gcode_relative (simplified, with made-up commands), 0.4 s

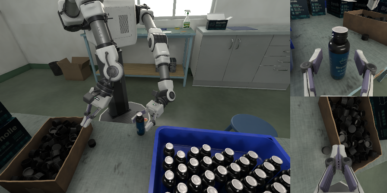R 586 -395 139, 0 -66 -75, -70 -54 47, 0. L 650 -199 60, 24 -96 -14, -97 -24 0, 66. Camera 1009 -414 489, -68 47 -56, 59 81 -4

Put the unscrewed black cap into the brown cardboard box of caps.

T1 G91 G1 X7.3 Y17.1 Z-24.6 A1.4 B-15.1 C-30.1 S49.6
T2 G91 G1 X-8.6 Y33.4 Z17.0 A0.0 B0.0 C0.0 S96.0
